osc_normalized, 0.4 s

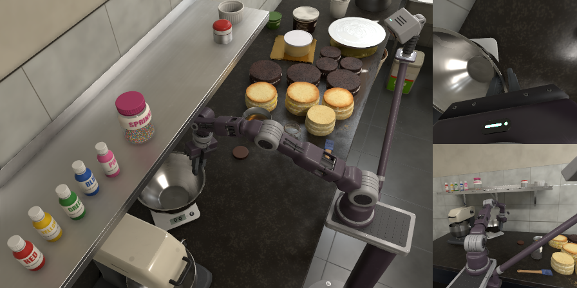R 674 55 976, 11 20 -97, -48 -85 -22, 16. Camera 174 739 2071, 34 -57 -75, -89 -45 -6

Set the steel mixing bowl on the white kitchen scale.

[0.051, 0.010, -0.109, -0.001, 0.008, -0.021, 1.00]
